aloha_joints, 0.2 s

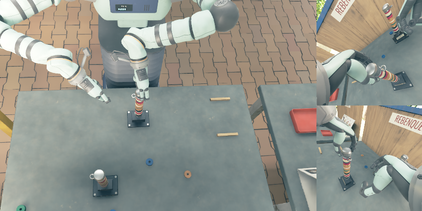R joints 64 75 -54 123 101 -53 57, 435 -123 272, -23 41 -88, 88 48 0, 28, tips 13 11 90, 13 67 92, 5 37 63. L joints 117 34 -98 115 103 -99 156, 431 6 265, 0 -1 -100, -95 -31 1, 40, tips 12 -13 104, 20 -66 106, 5 -65 105. Torso joints 266. Base. Camera 899 -55 1142, -42 13 -90, 9 99 10
[2.047, 0.600, -1.710, 2.013, 1.800, -1.723, 2.726, 0.50, 0.012, -0.013, 0.104, 0.020, -0.066, 0.106, 0.005, -0.065, 0.105, 1.110, 1.303, -0.945, 2.141, 1.770, -0.924, 0.990, 0.35, 0.013, 0.011, 0.090, 0.013, 0.067, 0.092, 0.005, 0.037, 0.063, 0.266, 0.000, 0.000, 0.000]

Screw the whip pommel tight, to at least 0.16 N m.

[2.092, 0.558, -1.746, 1.970, 1.893, -1.753, 2.832, 0.50, 0.012, -0.013, 0.104, 0.020, -0.066, 0.106, 0.005, -0.066, 0.105, 1.112, 1.301, -0.946, 2.141, 1.768, -0.925, 0.994, 0.36, 0.012, 0.011, 0.090, 0.013, 0.067, 0.092, 0.005, 0.037, 0.062, 0.266, 0.000, 0.000, 0.000]
